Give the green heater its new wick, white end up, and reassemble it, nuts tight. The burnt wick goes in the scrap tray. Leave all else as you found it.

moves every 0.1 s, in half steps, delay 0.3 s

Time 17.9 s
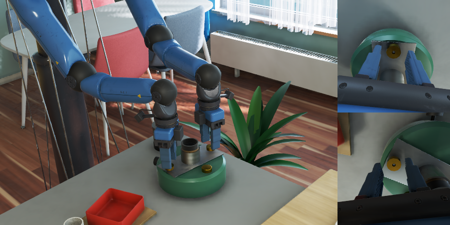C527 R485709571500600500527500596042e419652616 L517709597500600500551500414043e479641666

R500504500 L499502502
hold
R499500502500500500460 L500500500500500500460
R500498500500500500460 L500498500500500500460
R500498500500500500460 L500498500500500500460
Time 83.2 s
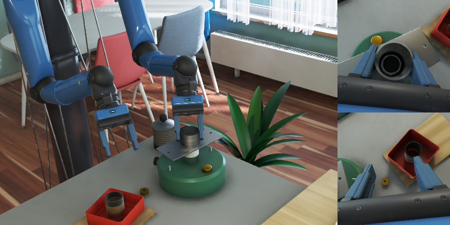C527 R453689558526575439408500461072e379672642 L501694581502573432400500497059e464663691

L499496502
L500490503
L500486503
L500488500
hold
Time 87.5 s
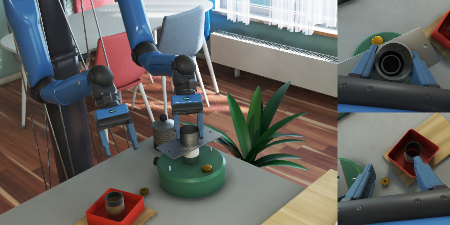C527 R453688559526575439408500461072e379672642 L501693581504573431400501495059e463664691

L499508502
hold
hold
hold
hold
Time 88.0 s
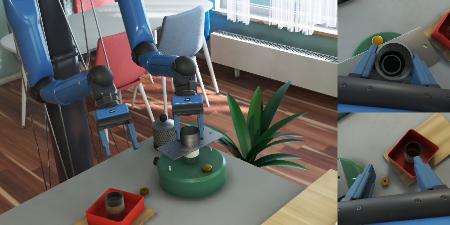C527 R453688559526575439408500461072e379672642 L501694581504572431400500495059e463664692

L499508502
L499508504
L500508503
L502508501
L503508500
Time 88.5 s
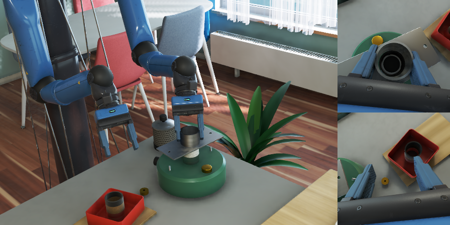C527 R453689559526575439408500461072e379672642 L501694581504572431400500495059e463664692

hold
L500508500
L500508497
hold
L497508498
L496508499
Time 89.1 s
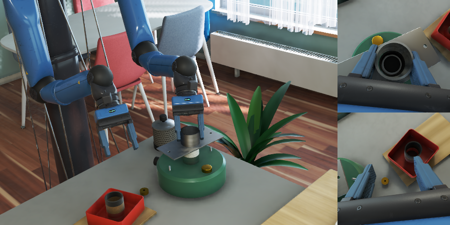C527 R453688559526575439408500461072e379672642 L501694581503572431400500495059e464663691

L497508500
L498508503
hold
hold
L499508504
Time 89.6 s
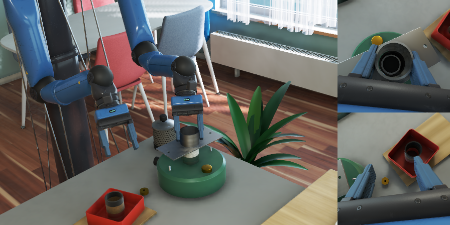C527 R453689559526575439408500461072e379672642 L501694581504572431400500495059e463664692

L500508507
L501508506
L502502501
L500498500
L500500500
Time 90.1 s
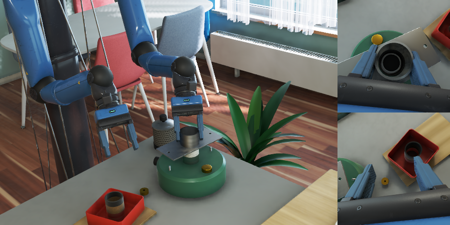C527 R453689558526575439408500461072e379672642 L501695581504572431400500495059e463664692

L500504500
L500506500
L500506500
L499506502
L499506502
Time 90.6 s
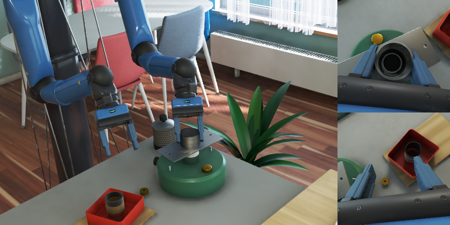C527 R453689558526575439408500461072e379672642 L501696581504573431400500495059e463664692

L499504502
L499504502
L500506500
L500508500
L500504500
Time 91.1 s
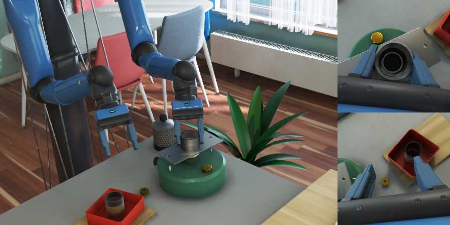C527 R453689558526575439408500461072e379672642 L501698581504573431400501495059e463664692

L499504502
L499506502
L499506502
L500506500
L500506500
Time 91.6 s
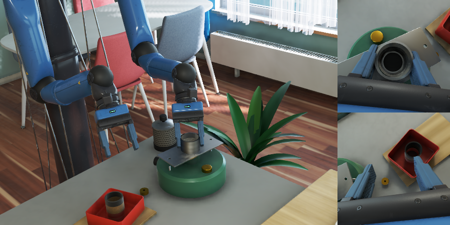C527 R453689558526575439408500461072e379672642 L501700581504573431400501495059e463664692

L500506500
L499506502
L499504502
L499504502
L500506500
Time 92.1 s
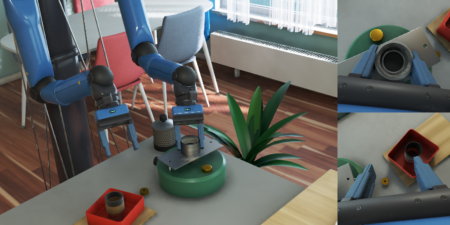C527 R453689558526575439408500461072e379672642 L501702581504573431400501495059e463664693

L500506500
L500506500
L500506503
L500506503
L499506502
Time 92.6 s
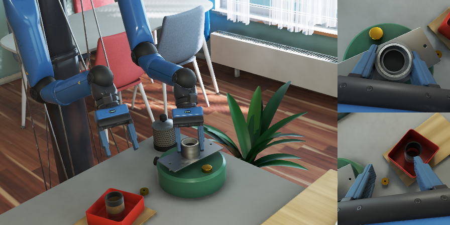C527 R453689558526575439408500461072e379672642 L501704581504573431400500495059e463664693

L499506502500500500500
L499506502
L500502500499500502500
L500504500
L500504500
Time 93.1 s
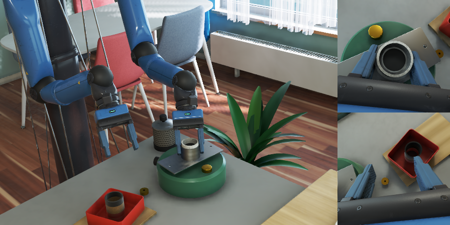C527 R453689558526575439408500461072e379672642 L501706581503572431400500495059e463664693

L500504500
L499504502
L499504502
L499506502
L500506500
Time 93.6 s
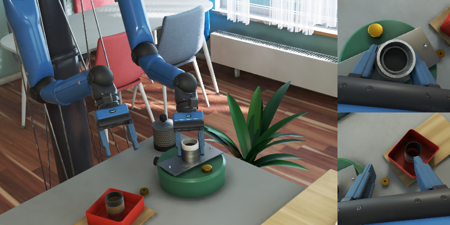C527 R453689558526575439408500461072e379672642 L501708581503572431400500495059e463664693

L500506500
L500508500
L499508502500500500500
L500510503
hold
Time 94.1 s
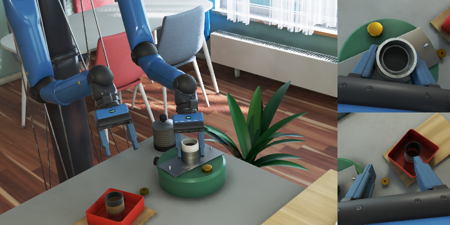C527 R453688559526575439408500461072e379672642 L501709581503572431400500495059e463664693

L499508502
L499508502503500500500
hold
L500500500500500500500
hold
hold
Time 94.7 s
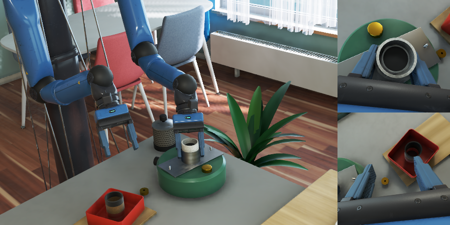C527 R453689559526575439408500461072e379672642 L501709581503572431400500495059e463664693

hold
hold
L500500500500500500521
hold
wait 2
R500502500500500500474 L500498500
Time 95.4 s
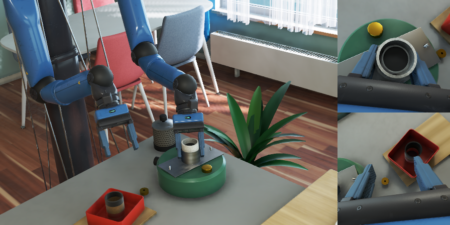C527 R453689558526575439408500461072e379672642 L501709581503572431400500495060e463664693

R508520506510496502500 L499482512
R515544513525492506500 L499458529
R520558516536490508500 L499438543
R525564517539488510500 L501426552501502498500
R525568517539488515500 L505442559514510488500
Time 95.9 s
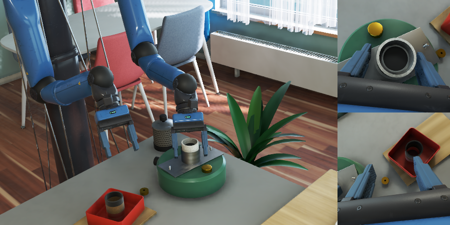C527 R454692559526579444409502459057e381671640 L501706583503572431400500495080e462665695

R523568519538490519500 L511468564529522476466
R523568519537490521500 L515490562538530473500
R522566518536490522500 L518504559544536472500
R517558517530490523500 L517510556546540476500
R514548515524492522500 L516512557545544480500
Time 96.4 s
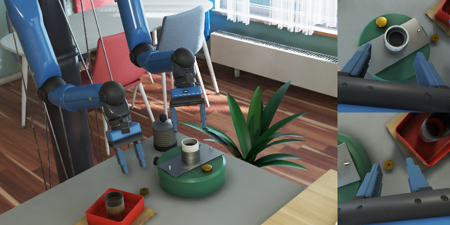C527 R461710564517596478413505451046e394667628 L502692598505580441401512507080e461667699

R509530508514496515500 L515520559546552483500
L515530559545560485500
L512546550538572490500
L509566540532582493500
L507582529523588494500
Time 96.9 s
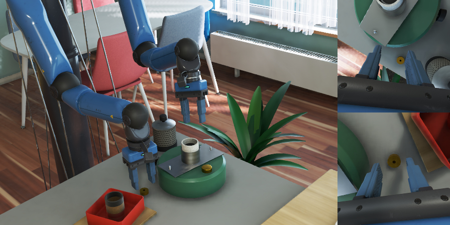C527 R464723567500600500416500446046e404661620 L506697614505597476418518554046e465664693

L505590521516588499500
L502578514510574500500
L502558511507558500500
L500532507504534501500
hold
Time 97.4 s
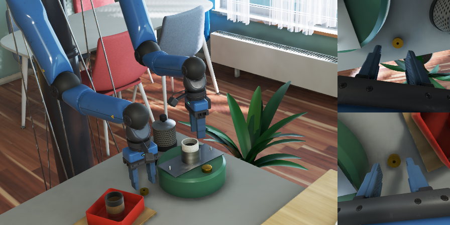C527 R464723568500600500416500446046e404661620 L508717623501600498481502598046e466663692

L500500500
hold
R500500500500500500497 L500500500499500502497
R500510500 L498510499
R500522500 L497522500
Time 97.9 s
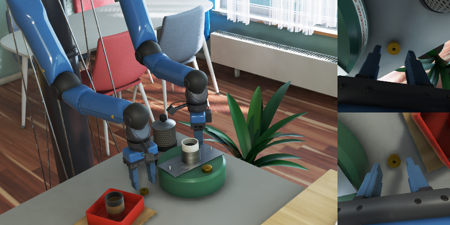C527 R464723568500600500416500446046e404661620 L508723624500600500502500600046e467663692

R500526500 L497526500
R499524502 L499522502500500500497
R499520502 L500520500
R499518502 L500518500
R500512500 L500512500
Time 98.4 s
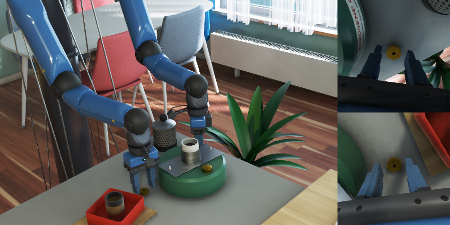C527 R464728568500600500416500446043e404661620 L508728624499600500502500600043e467663692

hold
hold
R500498500500500500460 L500498500498500499460
R500500500500500500460 L500498500498500499460
R500500500500500500460 L500500500500500500460
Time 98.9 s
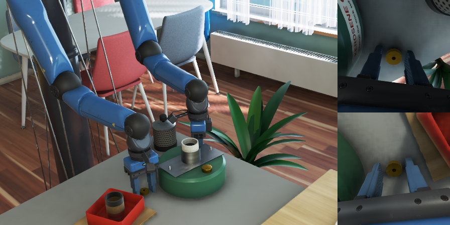C527 R464731568500600500416500446043e404661620 L508731624499600500502500600043e467663692

R500498500500500500460 L500500500500500500461
hold
hold
hold
hold
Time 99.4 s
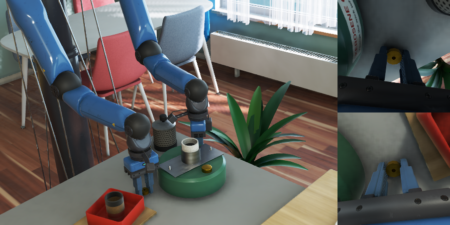C527 R464731568500600500416500446026e405661619 L508731624500600499502501600027e467663692

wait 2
R500472500 L499474502
R500440500 L499444502
R499414502 L500420500
R507402505500498500500 L501410496
R537416506500494500500 L507416473502502501500
R568440511502488501500 L516432445
R586466513502486501500 L526460421502504501500
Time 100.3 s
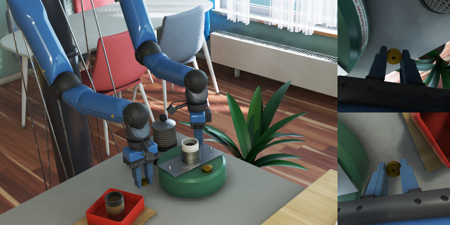C527 R464717568500600500416500446026e404661620 L508718624500600499502501600027e467663692

R584488512500486500500 L530486408500504500500
R558506508 L527494412498504499500
R527514507501496498500 L521496424498504499500
R507512505 L512504452
L503514478
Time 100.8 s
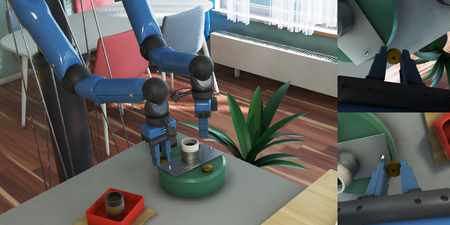C527 R483706571499600500422500437026e418652617 L514706606499600500505500600027e476649673

L500514493
hold
hold
hold
R500506500 L499506502
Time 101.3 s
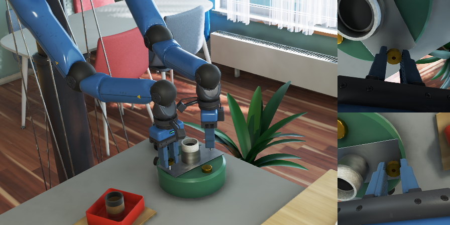C527 R485708572500600500423501437026e418652616 L517708597500600500507500600027e479641666

R498512499 L499514502
R498516499 L499518502
R500516500498508499500 L500514500500510500500
R500510500498548499500 L500510500500550500500
R500502500500590500500 L500502500500592500500
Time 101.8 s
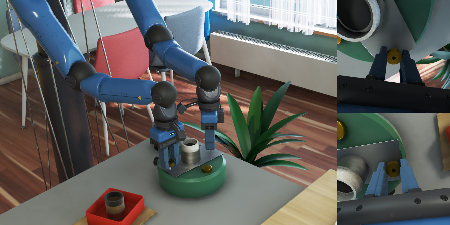C527 R485710572500600500423500437026e419652616 L517710597500600500507500600027e479641666

R500500500502610501500 L500502500500610500500
R500500500500614500500 L500502500500614500500
R500500500500616500500 L500502500500614500500
R500500500502616501500 L500502500500614500500
R500500500501614498500 L500502500500614500500
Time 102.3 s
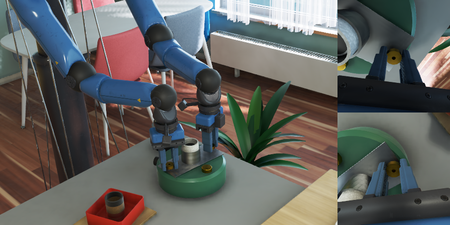C527 R485712572500600500400500499025e418652617 L517712597500600500569500573027e479641666

R500500500501614498500 L500502500500616500500
R500500500502614501500 L500502500500616500500
R500500500502614501500 L500502500500614500500
R500500500500614500500 L500502500500614500500
R500500500503614500500 L500502500500614500500
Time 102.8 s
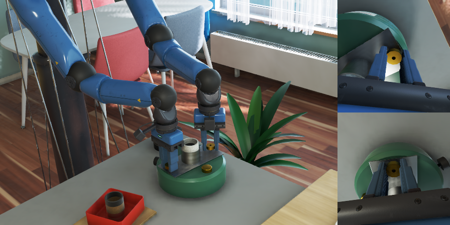C527 R485712572500600500453500588025e418652617 L517712597500600500596500472027e479641666

R500500500503616500500 L500502500500614500500
R500500500500616500500 L500502500500616500500
R500500500500614500500 L500502500500616500500
R502500501501614498500 L500502500500614500500
R502500501500616500500 L500502500500614500500
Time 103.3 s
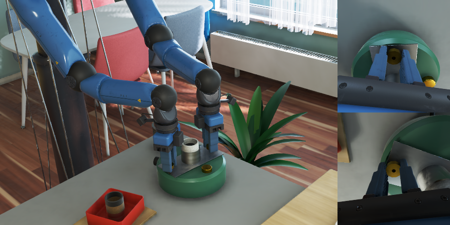C527 R485712572500600500557500582025e418652616 L517712597500600500520500402027e479641666

R502500501500606500500 L500502500500606500500
R502500501501566498500 L500502500500566500500
L500502500500524500500
hold
hold
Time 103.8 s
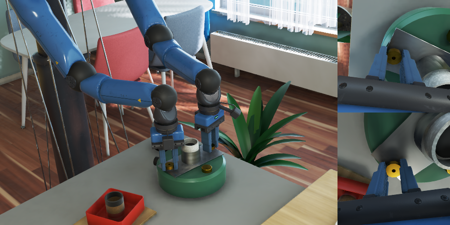C527 R485712572500600500600500495025e418652616 L517712597500600500427500431027e479641666

R502500501500500500511 L500502500500500500510
hold
hold
hold
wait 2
R498500499500492500500 L498500499500490500500
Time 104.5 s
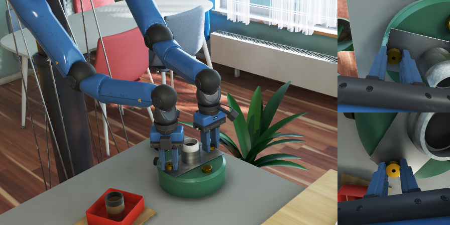C527 R485712572500600500600500490036e419652617 L517712597500600500424500435030e479641666

R497498500500452500500 L498498499500450500500
R498496499500408500500 L499496502500408500500
R500498500500390500500 L500496503500390500500
R500498500500386500500 L500498500500386500500
R499500502500386500500 L500500500500386500500
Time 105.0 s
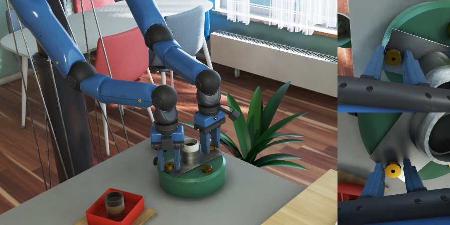C527 R485712572500600500599500516036e419652616 L517712597500600500443500418037e479641666

R500500500500386500500 L500500500500386500500
R500498500500386500500 L499500502500386500500
R500498500500386500500 L500498500500386500500
R499500502498386499500 L500500500500384500500
R500500500498384499500 L500498500500384500500
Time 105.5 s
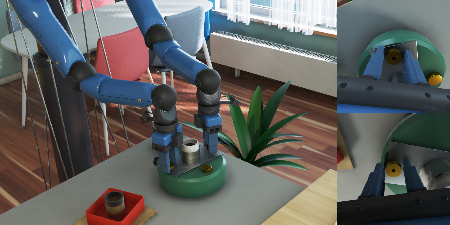C527 R485712572500600500532500595036e419652616 L517712597500600500546500411037e479641666

R500500500500384500500 L499500502500386500500
R500498500500386500500 L499500502500386500500
R500498500500386500500 L500500500500386500500
R500500500500386500500 L500498500500386500500
R499500502498386499500 L500498500499386502500
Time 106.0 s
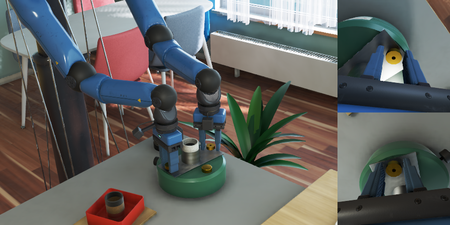C527 R485712572500600500431500572036e418652616 L517712597500600500600500500037e479641666

R499500502498386499500 L500500500499384502500
R500498500500386500500 L500500500500384500500
R500498500500392500464 L500498500500394500463
R500500500500434500500 L499498502500436500500
R500500500500478500500 L499500502500478500500
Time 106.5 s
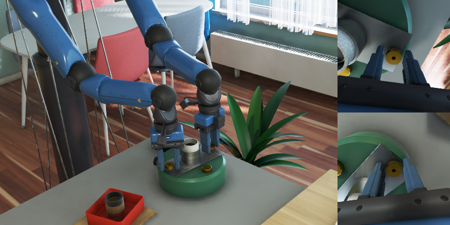C527 R485712572500600500404500472036e419652616 L517712597500600500545500589037e479641666

R500498500 L500500500500496500500
hold
hold
hold
hold
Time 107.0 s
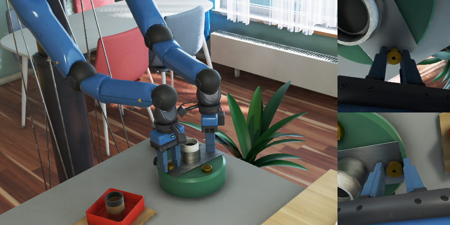C527 R485712572500600500423500436033e419652616 L517712597500600500507500600027e479641666

R500500500500508500500 L500500500500508500500
R500500500500548500500 L500500500500548500500
R500500500500592500500 L500500500500592500500
R500500500500610500500 L500500500500612500500
R502500501500614500500 L500500500500614500500
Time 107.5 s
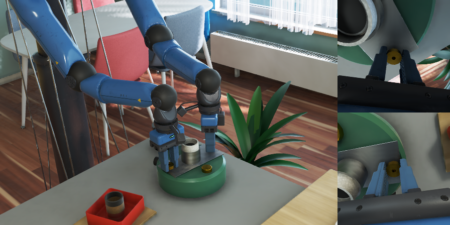C527 R485712572500600500414500449025e419652616 L517712597500600500523500597027e479641666

R502500501500614500500 L500500500500614500500
R502500501500614500500 L500500500500614500500
R502500501500614500500 L500500500500614500500
R502500501500616500500 L500500500500616500500
R502500501500616500500 L500500500500616500500
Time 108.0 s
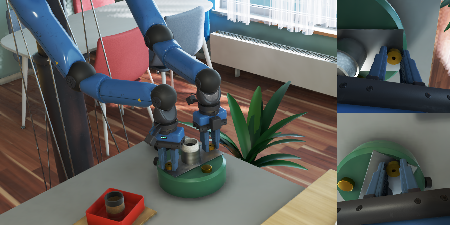C527 R485712572500600500414500551025e418652616 L517712597500600500596500527027e479641666

R502500501500614500500 L500500500500614500500
R502500501500614500500 L500500500500614500500
R502500501501614498500 L500500500500614500500
R502500501501614498500 L500500500500614500500
R502500501500614500500 L500500500500614500500
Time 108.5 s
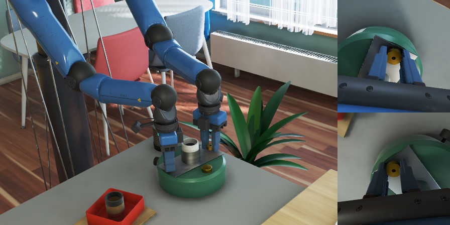C527 R485712572500600500506500600025e418652617 L517712597500600500568500427027e479641666

R502500501500614500500 L500500500500616500500
R502500501501616498500 L500500500500616500500
R502500501501616498500 L500500500499614502500
R500500500501606498500 L500500500499606502500
R500500500501566498500 L500500500500566500500
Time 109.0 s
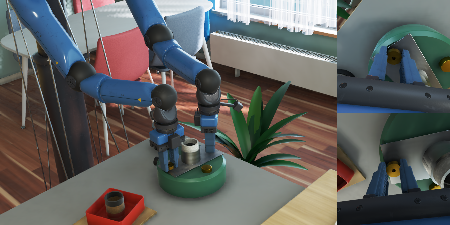C527 R485712572500600500591500541025e418652617 L517712597500600500466500406027e479641666

L500500500498524499500
R500500500500504500500
hold
hold
R500500500500500500511 L500500500500500500510
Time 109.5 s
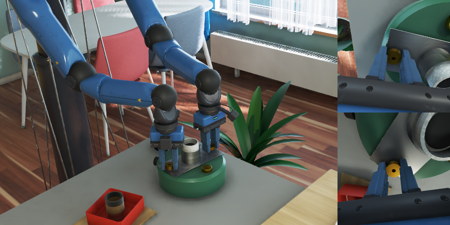C527 R485712572500600500600500490025e419652617 L517712597500600500424500435027e479641666

hold
hold
hold
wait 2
R500500500500492500500 L499498502500492500500
R500500500500452500500 L499498502500450500500
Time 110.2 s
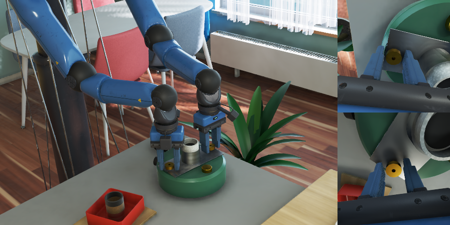C527 R485712572500600500600500490036e419652616 L517712597500600500424500435037e479641666

R500498500500408500500 L500500500500408500500
R500498500500388500500 L500500500500390500500
R500500500500386500500 L500498500500386500500
R500500500500386500500 L500500500500386500500
R499498502500386500500 L500500500500386500500
R499498502500386500500 L499498502500386500500
